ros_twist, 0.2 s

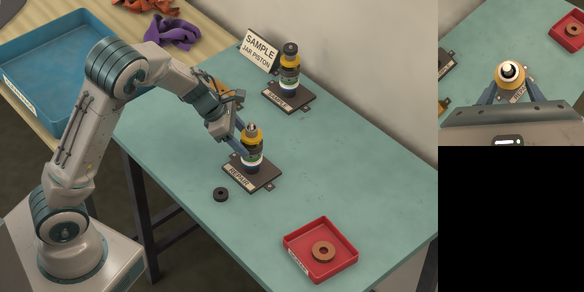R 528 -178 115, 27 -47 -84, -88 -48 -1, 62. Camera -535 -871 1455, 55 40 -73, 55 -83 -4

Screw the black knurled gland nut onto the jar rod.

twist: {linear: {x: -0.116, y: 0.189, z: -0.009}, angular: {x: 0.41, y: 0.26, z: 0.21}}
gripper: {position: 0.062}
